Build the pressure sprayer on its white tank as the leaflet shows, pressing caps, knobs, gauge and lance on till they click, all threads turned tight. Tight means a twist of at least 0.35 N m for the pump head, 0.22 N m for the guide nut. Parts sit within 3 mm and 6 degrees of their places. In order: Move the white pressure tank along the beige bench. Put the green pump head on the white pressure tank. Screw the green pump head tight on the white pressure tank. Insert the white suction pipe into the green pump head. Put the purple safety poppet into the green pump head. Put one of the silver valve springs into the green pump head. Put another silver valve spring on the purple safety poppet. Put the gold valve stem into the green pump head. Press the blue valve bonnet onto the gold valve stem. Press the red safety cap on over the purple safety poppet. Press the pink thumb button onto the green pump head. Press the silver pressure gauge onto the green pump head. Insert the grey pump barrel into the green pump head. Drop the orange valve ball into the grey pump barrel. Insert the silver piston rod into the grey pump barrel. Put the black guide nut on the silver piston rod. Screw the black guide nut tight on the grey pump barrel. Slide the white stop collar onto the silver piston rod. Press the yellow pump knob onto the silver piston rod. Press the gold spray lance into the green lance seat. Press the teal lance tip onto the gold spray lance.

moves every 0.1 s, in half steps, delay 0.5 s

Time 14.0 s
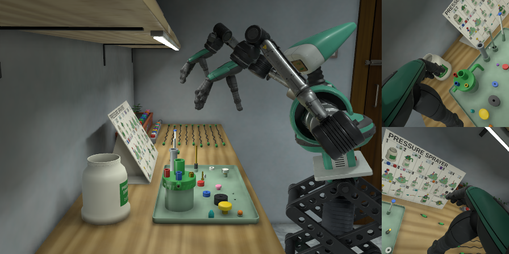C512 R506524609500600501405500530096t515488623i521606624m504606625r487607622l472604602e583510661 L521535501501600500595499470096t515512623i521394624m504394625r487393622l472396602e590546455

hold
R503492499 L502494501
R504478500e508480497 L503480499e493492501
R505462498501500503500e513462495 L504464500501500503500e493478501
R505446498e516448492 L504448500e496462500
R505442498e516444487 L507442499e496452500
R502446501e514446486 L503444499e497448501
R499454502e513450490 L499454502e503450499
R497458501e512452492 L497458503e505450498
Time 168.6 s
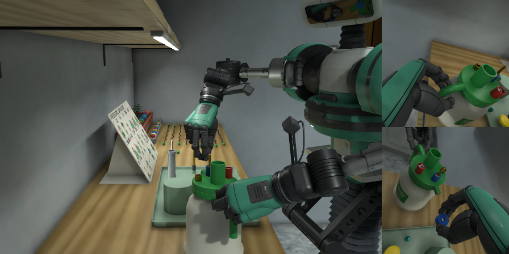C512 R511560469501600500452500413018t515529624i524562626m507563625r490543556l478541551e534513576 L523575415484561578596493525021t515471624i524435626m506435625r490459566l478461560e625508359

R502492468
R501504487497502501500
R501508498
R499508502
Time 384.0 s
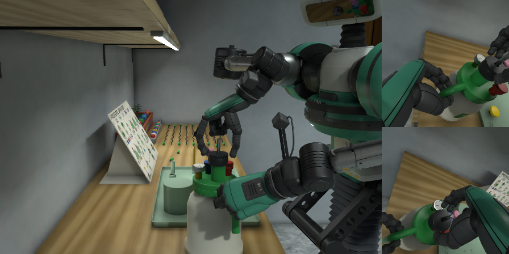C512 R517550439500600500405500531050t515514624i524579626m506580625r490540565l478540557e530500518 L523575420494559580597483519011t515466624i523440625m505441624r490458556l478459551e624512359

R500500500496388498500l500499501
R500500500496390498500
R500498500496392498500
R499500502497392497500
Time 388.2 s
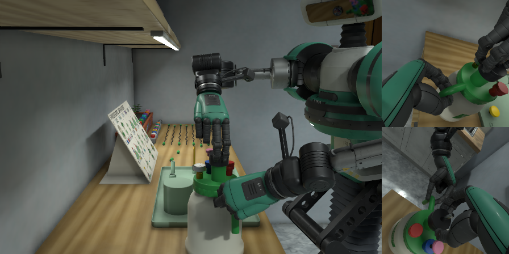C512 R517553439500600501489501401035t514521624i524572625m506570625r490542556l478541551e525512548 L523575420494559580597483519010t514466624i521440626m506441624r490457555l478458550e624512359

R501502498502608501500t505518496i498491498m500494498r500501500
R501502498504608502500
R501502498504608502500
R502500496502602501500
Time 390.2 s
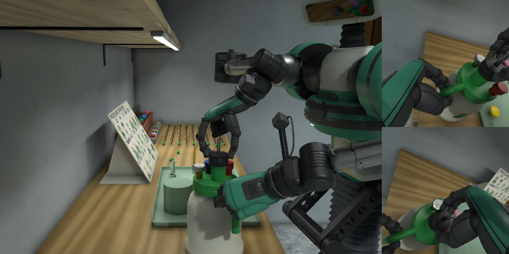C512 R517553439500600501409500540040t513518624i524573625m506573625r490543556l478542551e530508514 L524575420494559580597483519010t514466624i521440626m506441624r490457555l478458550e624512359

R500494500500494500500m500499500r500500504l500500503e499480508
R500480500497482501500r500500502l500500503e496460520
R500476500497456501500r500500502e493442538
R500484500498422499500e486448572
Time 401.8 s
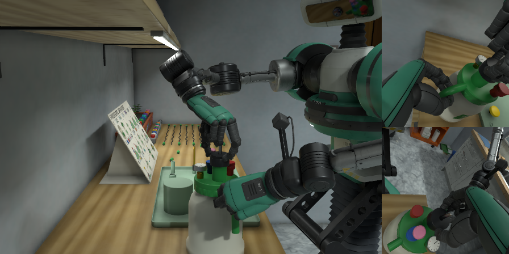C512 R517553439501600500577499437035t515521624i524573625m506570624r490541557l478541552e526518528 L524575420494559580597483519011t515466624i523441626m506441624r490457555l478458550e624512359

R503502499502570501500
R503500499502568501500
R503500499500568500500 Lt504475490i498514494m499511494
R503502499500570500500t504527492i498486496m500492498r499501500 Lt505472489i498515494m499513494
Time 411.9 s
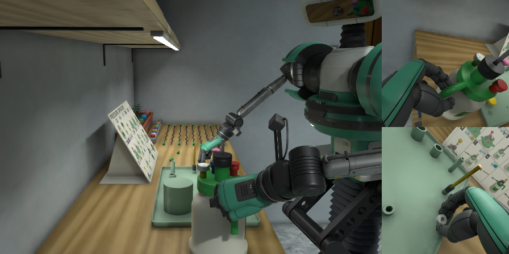C512 R520613593500600500402500481015t515532624i524562625m506562625r490540565l479539559e609513614 L524575418507559580599483503021t515471624i524435626m506435625r490459566l479461559e623520360

R507462477500492500500e523486496
R510452450500484500500t500510497r500501497l500501498e521486496
R509454419500478500500e514494497
R505460398498472499500e496500500
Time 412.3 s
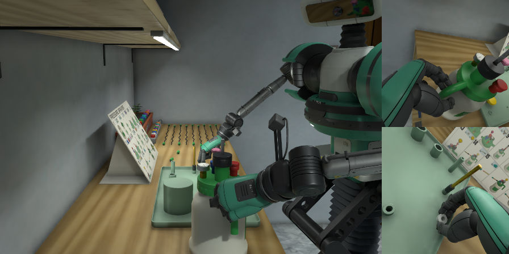C512 R520613593500600500402500481014t516533624i523561625m506562625r490540561l479539555e609512614 L524575418507559580599483503021t515471624i524435626m506435625r490459566l479461559e623520360

R498462389498470499500r499501499l500501499
R493462389501470498500
R489462390500470500500
R484458392498470499500r500501499l500501499
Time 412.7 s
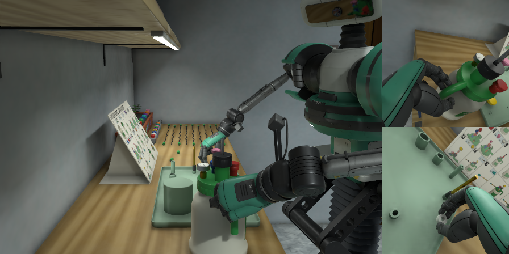C512 R521606586500600500403500474014t515533624i523561625m506562626r490541558l479540553e613510613 L524575418507559580599483503021t515471624i524435626m506435625r490459566l479461559e623520360

R481456393498470499500
R480454395498470499500
R480452397500470500500
R480448397500470500500
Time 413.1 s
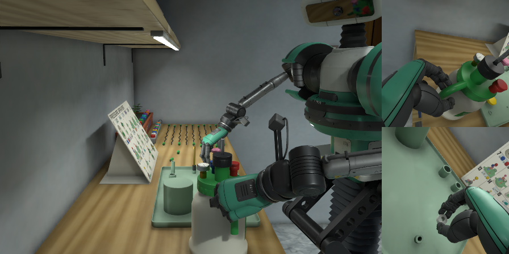C512 R521598565500600501411500455014t515533624i523561625m506562626r490542557l478541552e607511614 L524575418507559580599483503021t515471624i524435626m506435625r490459566l479461559e623520360

R480446397498470499500
R479446398498470499500
R480446401498470499500
R481444399497470501500e405494463
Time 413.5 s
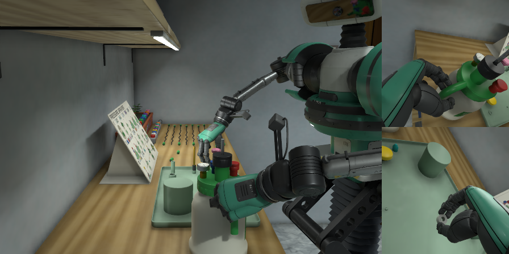C512 R518589543500600500422500437014t515533624i523561625m506562626r490542556l478542551e592513614 L524575418507559580599483503021t515471624i524435626m506435625r490459566l479461559e623520360

R483442400497470501500e406484455
R484440401500470500500
R489440400500470500500
R491440401500470500500
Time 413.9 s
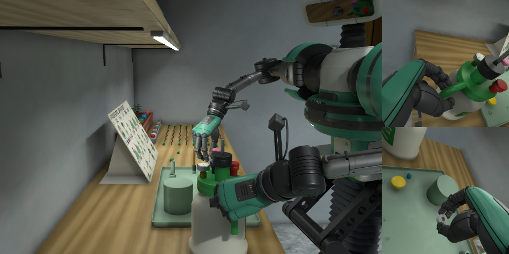C512 R514578522501600500437501422014t515533624i523561625m506562626r490542556l478542551e572514610 L524575418507559580599483503021t515471624i524435626m506435625r490459566l479461559e623520360

R493440402498470499500
R493438400498470499500
R498438400497470501500e436474418
R502438401499474502500e444470415
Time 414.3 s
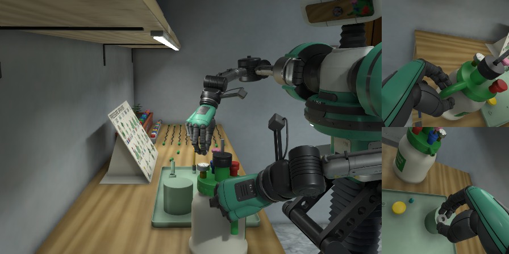C512 R510566502501600500455501411014t515533624i523561625m506562626r490542556l478542551e553511599 L524575418507559580599483504021t515471624i524435626m506435625r490459566l479461559e623520360

R506440401499480502500e452468411
R509440400498488499500
R515444400498494499500
R519444400
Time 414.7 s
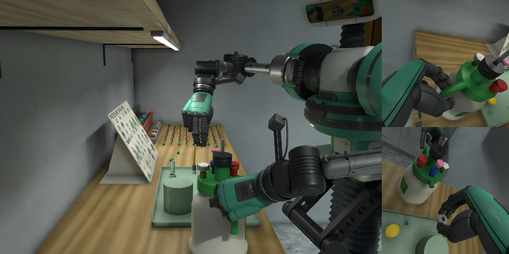C512 R509554481501600500475501403014t515533624i523561625m506562626r490542556l478542551e539507583 L524575418507559580599483503021t515471624i524435626m506435625r490459566l479461559e623520360

R526450398e483462409
R527466412
R523490438
R514508467
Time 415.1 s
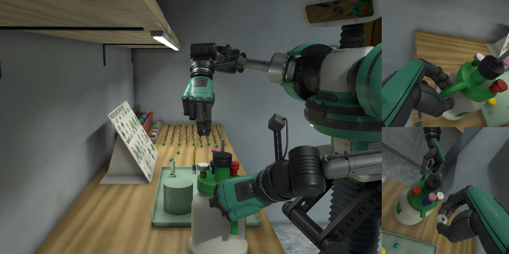C512 R511542461501600500488501401014t515533624i523561625m506562626r490542556l478542551e530501565 L524575418507559580599483503021t515471624i524436626m506435625r490459566l479461559e623520360

R505510489
hold
R499502502
hold
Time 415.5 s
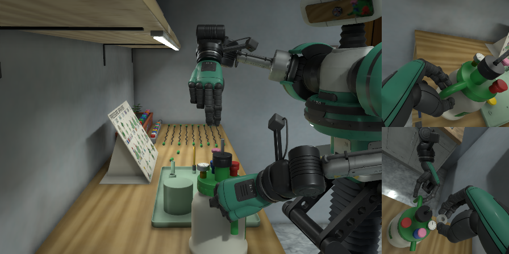C512 R516534442501600501488501401014t515533624i523561625m506562626r490542556l478542551e527495549 L524575418507559580599483503021t515471624i524436626m506435625r490459566l479461559e623520360

hold
hold
R504502502
R506506500
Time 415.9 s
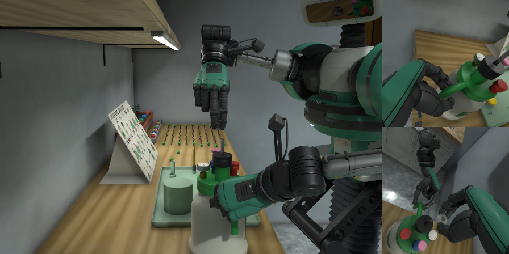C512 R517535439501600500488500401014t515533624i523561625m506562626r490542556l478542551e527496548 L524575418507559580599483503021t515471624i524436626m506435625r490459566l479461559e623520360

R506510500
R506510500
R508510501
R508510501
R506508500
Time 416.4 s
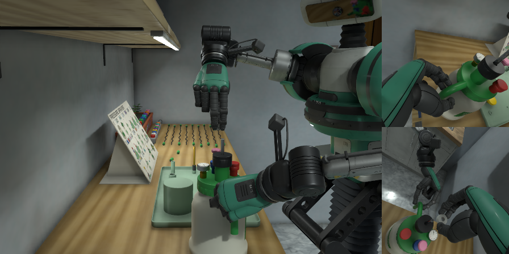C512 R518536439501600500488500401014t515533624i523561625m506562626r490542556l478542551e527496548 L524575418507559580599483503021t515471624i524436626m506435625r490459566l479461559e623520360

R504506500
hold
hold
hold
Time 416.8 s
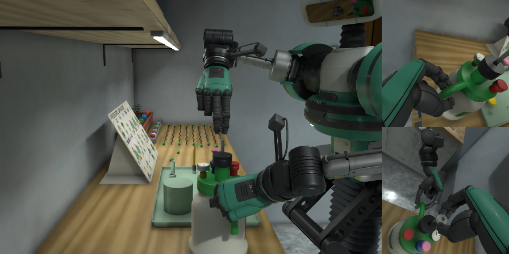C512 R519538439501600500488500401014t515533624i523561625m506562626r490542556l478542551e527496548 L524575418507559580599483503021t515471624i524436626m506435625r490459566l479461559e623520360

R502502501
R502506501
R500510500
R500510500
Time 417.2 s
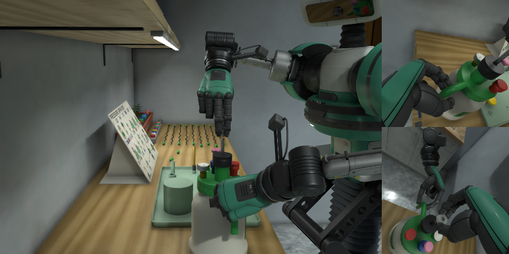C512 R520539439501600500488500401014t515533624i523561625m506562626r490542556l478542551e527497548 L524575418507559580599483503021t515471624i524436626m506435625r490459566l479461559e623520360

R500510500
R500508500
hold
hold
hold
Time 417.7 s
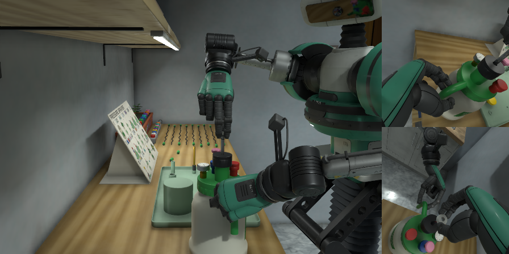C512 R520541439501600500488500401014t515533624i523561625m506562626r490542556l478542551e527498548 L524575418507559580599483503021t515471624i524436626m506435625r490459566l479461559e623520360

R502508501
R502518501t501509498i499494498m500494497r500501500
R501524503
R499524502
R500522500
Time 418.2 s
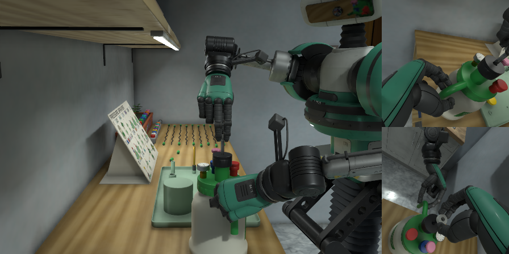C512 R520542439501600500488500401014t515533624i523561625m506562626r490542556l478542551e527498548 L524575418507559580599483503021t515471624i524436626m506435625r490459566l479461559e623520360

R503522499e500500500
R502518501e500500500
R500512500
R500506500
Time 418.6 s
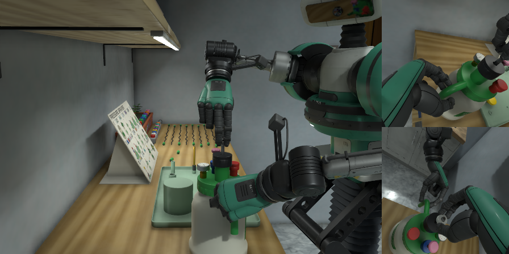C512 R520546439501600500488500401014t515532624i523560625m506561625r490543556l478542551e526499549 L524575418507559580599483503021t515471624i524436626m506435625r490459566l479461559e623520360

hold
hold
hold
Rt501506498i500498499m500498499
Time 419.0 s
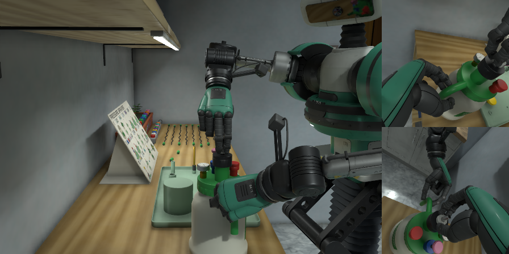C512 R520550439501600500488500401014t515531624i523560625m506561625r490543556l478542551e526501549 L524575418507559580599483503021t515471624i524436626m506435625r490459566l479461559e623520360

Rt500500499i500499500m500499500
Rt500499500i500501500m500501500
Rt500498500i500502500m500502500
Rt500498500i500503500m500502500
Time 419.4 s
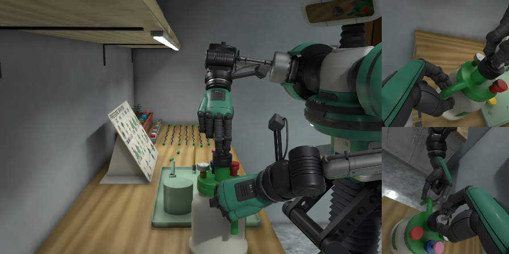C512 R520550439501600500488500401014t515531624i523560625m506561625r490543556l478542551e526501549 L524575418507559580599483503021t515471624i524436626m506435625r490459566l479461559e623520360

Rt500498500i500503500m500503500
Rt500493500i500509500m500508500r500498503l500499503
Rr500497504
Rr500498506l501498506
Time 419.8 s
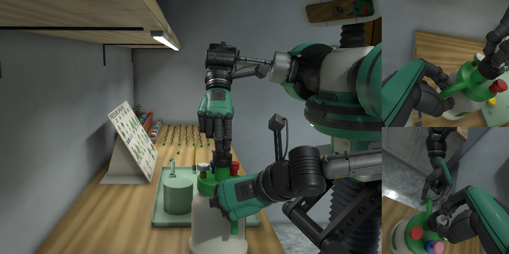C512 R520550439501600500488500401018t515529624i524562625m506563625r490543556l478542551e526501549 L524575418507559580599483503021t515471624i524436626m506435625r490459566l479461559e623520360

Rl501499503
Rl500500503
Rr500500502l500500502
R500498500r500500502
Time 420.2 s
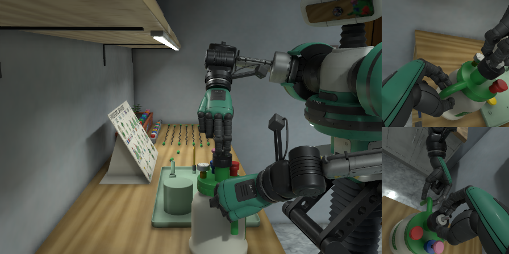C512 R520550439501600500488500401031t515524624i524570625m506570625r490541559l478541553e526501549 L524575418507559580599483503021t515471624i524436626m506435625r490459566l479461559e623520360

R500494500r500500502
R500474500r500500502l501500501
R500442500
R503428508500498500500
R511440522500494500500l500499501
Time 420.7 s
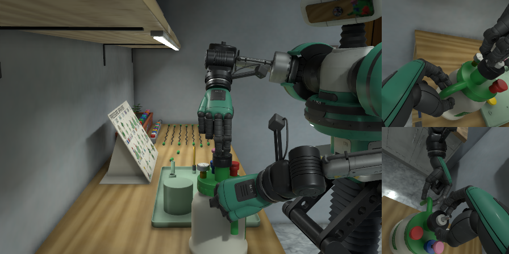C512 R520550439501600500488500401034t515522624i524571625m506571625r490540563l478540557e526501549 L524575418507559580599483503021t515471624i524436626m506435625r490459566l479461559e623520360

R516472545500488500500
R521508571500480500500e509512562
R522540584500476500500
R518562583500474500500
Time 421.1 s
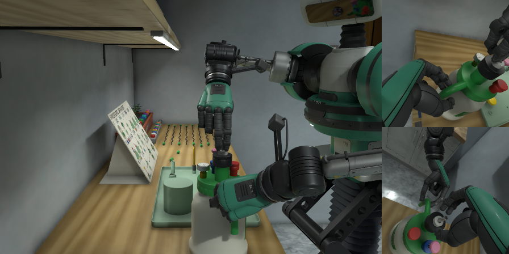C512 R520543439501600500488500401034t515522624i524571625m506571625r490540566l479540559e527498549 L524575418507559580599483503021t515471624i524436626m506435625r490459566l479461559e623520360

R512574576503474499500
R505582567503472499500
R501588561501472498500e518546546
R500590558500474500500
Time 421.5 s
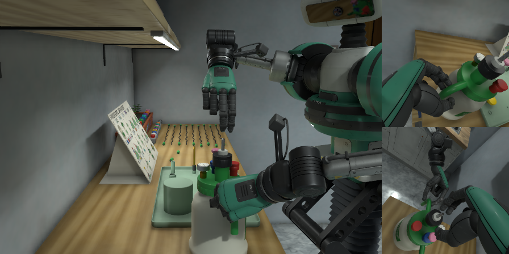C512 R523539450500600500498500400034t515522624i524571625m506571625r490540566l479539560e529500561 L524575418507559580599483503021t515471624i524436626m506435625r490459566l479461559e623520360

R498590558500474500500
R499592556502474501500
R497590555500474500500
R497590555500474500500
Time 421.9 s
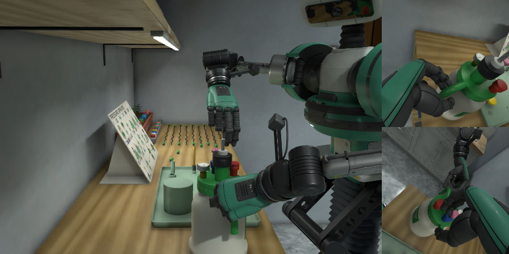C512 R525554465500600500517500401034t515522624i524571625m506571625r490540566l479539560e532510573 L524575418507559580599483503021t515471624i524436626m506435625r490459566l479461559e623520360

R500590554500474500500e517532518
R502592553502474501500e513526512
R502582542500478500500
R502566527500484500500
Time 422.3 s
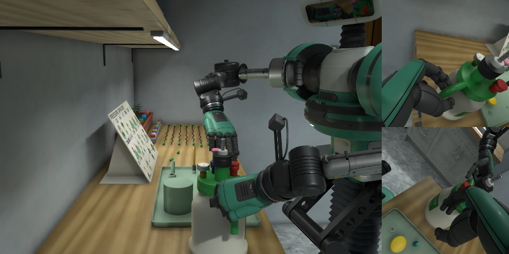C512 R524573476500600500534500406034t515522624i524571625m506571625r490540566l479539560e536519579 L524575418507559580599483504021t515471624i524436626m506435625r490459566l479461559e623520360

R499540513500490500500
R500518504
hold
hold
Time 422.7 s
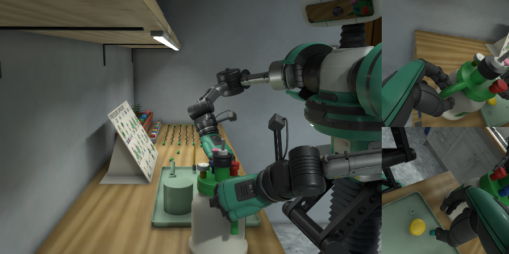C512 R524592487500600500551500414034t515522624i524571625m506571625r490540566l479539560e539526582 L524575418507559580599483504021t515471624i524436626m506435625r490459566l479461559e623520360

hold
hold
R503506499t500497500i500503500m500503500
R506514500t500493500i500507500m500507500
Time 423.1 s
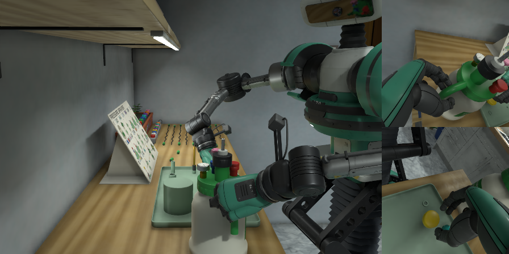C512 R524599489500600500556500417034t515522624i524571625m506571625r490540566l479539560e540528582 L524575418507559580599483503021t515471624i524436626m506435625r490459566l479461559e623520360

R512524503
R512528503m500504500
R508530501
R504530500
R503524499
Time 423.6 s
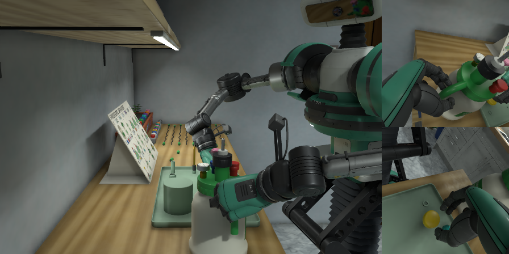C512 R524600489500600500556500417038t515520624i524573625m506573625r490540566l479539560e540529582 L524575418507559580599483503021t515471624i524436626m506435625r490459566l479461559e623520360

R503516499
R502508501
hold
hold
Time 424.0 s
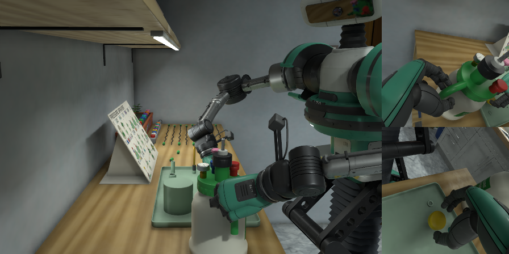C512 R526606490500600500556500417048t515515624i524578625m506578625r490540566l479539560e540531582 L524575418507559580599483503021t515471624i524436626m506435625r490459566l479461559e623520360

hold
Rt500507500i500495500m500495500
Rt500512500i500489500m500489500
Rt500512500i500488500m500488500
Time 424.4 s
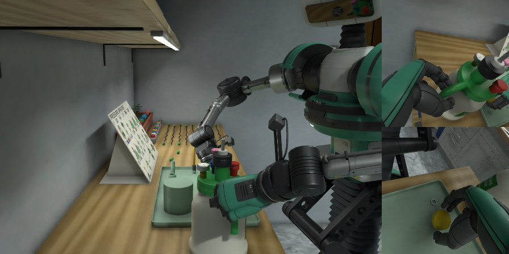C512 R527609489500600500556500417048t515515624i524578625m506579625r490540566l479539560e540533581 L524575418507559580599483503021t515471624i524436626m506435625r490459566l479461559e623520360

Rt501502500i500499500m500499500
Rt501509498i499500499m500499498r500500498l500501498
Rt502516496i499497498m500496497r500500497l501500497
R499486497t501516496i499493498m500493497r500500497l501500497
R499460493500502500500t501515496i499490498m500491497r500500497l501501497
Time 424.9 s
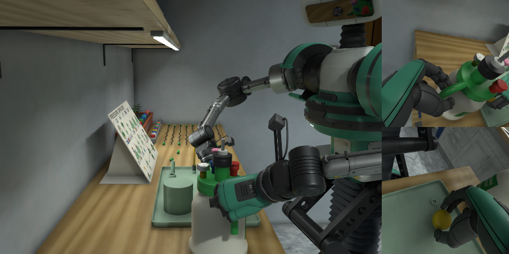C512 R527609490500600500556500417035t515522624i524571625m506572626r490540566l479539560e540532581 L524575418507559580599483503021t515471624i524436626m506435625r490459566l479461559e623520360

R499432487500506500500m500491498r500500497l501500497e493468506
R499412476500512500500r500500497l500500498
R501404466500518500500t501516496i499492499r500500497l500500498
R502402458500520500500
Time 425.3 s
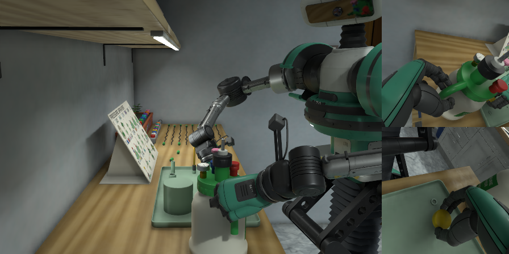C512 R527609490500600500556500417033t515524624i524572625m506573625r490540564l479539558e540532581 L524575418507559580599483503021t515471624i524436626m506435625r490459566l479461559e623520360

R504404454500520500500r500501498l500501498
R503406450500520500500e480458479
R502408447500520500500e478454474
R503410445500520500500r499501499l500501499
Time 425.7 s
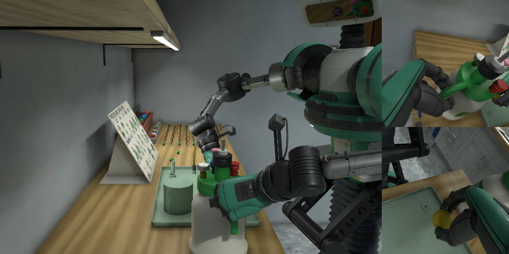C512 R526594486500600500551500414033t515524624i524571625m507572625r490540560l479539554e539526582 L524575418507559580599483503021t515471624i524436626m506435625r490459566l479461559e623520360

R500412442500520500500
R496412440500520500500
R493414439500520500500t500516496r500501499
R493416437500520500500e481452447
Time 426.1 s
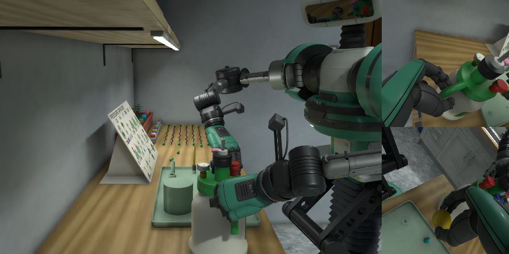C512 R527577478500600500539500408033t515524624i524571625m507572625r490541558l479540552e536520580 L524575418507559580599483503021t515471624i524436626m506435625r490459566l479461559e623520360

R488418435498520499500e484448444
R484418433497520501500
R479422431499520502500
R475426429500518500500
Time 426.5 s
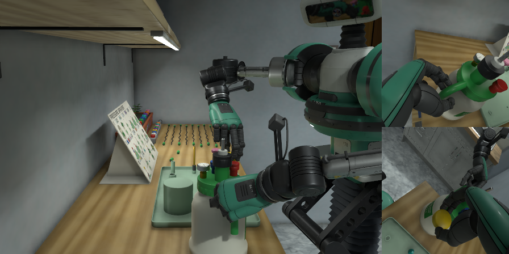C512 R527557465500600501525501403033t515524624i524571625m507572625r490542557l478541552e531510570 L524575418507559580599483503021t515471624i524436626m506435625r490459566l479461559e623520360

R474444437500514500500
R478472454
R485496474
R493506491
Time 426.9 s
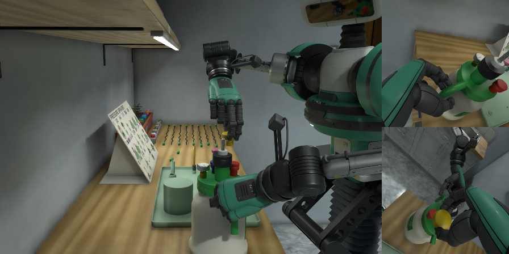C512 R525541451500600500511500401033t514524624i524571625m507572625r490542556l478541551e528500557 L524575418507559580599483503021t515471624i524436626m506435625r490459566l479461559e623520360

R498508499
R502508501
hold
R500502500
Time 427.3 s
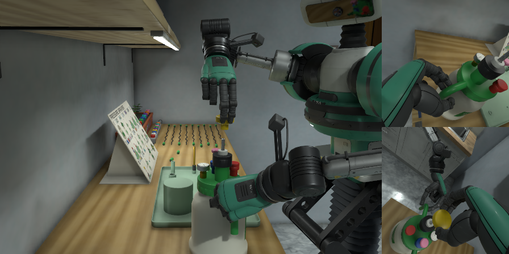C512 R520532440500600501503501400033t514524624i524571625m507572625r490542556l478541551e527496547 L524575418507559580599483503021t515471624i524436626m506435625r490459566l479461559e623520360

hold
hold
hold
hold
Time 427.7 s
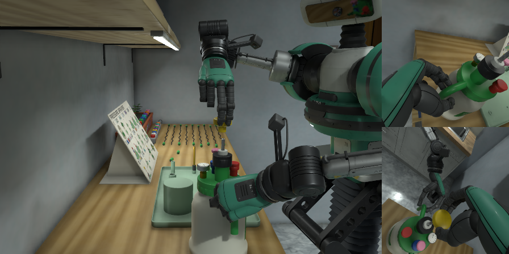C512 R519533439500600500503500400033t514524624i524571625m507572625r490542556l478541551e527497547 L524575418507559580599483503021t515471624i524436626m506435625r490459566l479461559e623520360

Rt502516496r500501499 Lt500495500i500506500m500505500
hold
Lt500495500i500501499m500505500
Lt501495498i499505498m500502499
Lt502482494i498511496m500508496r500500497l500500498
Lt503471488i497517494m499513493l501500497
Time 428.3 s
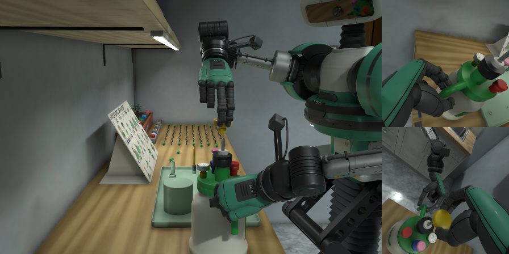C512 R519533439500600500503500400033t514524624i524571625m507572625r490542556l478541551e527497547 L524575418507559580599483503021t515471624i524436626m506435625r490459566l479461559e623520360

Lt504468485i497518493m499515492r500500497
Li497518493r500500497l501499497
Lt504469486m499514493
Lt504470486r500500497l500500498
